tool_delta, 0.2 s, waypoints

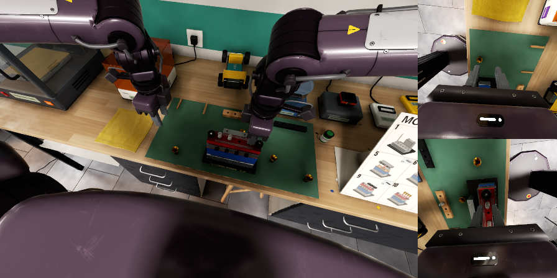R 127 417 256, 0 100 0, -25 0 -97, 21. L -147 413 325, 0 100 0, 25 0 97, 35. Base. Camera 1359, 0 86 51, 100 0 0

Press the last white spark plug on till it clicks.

R499496492500500500503 L500500500 B500500500
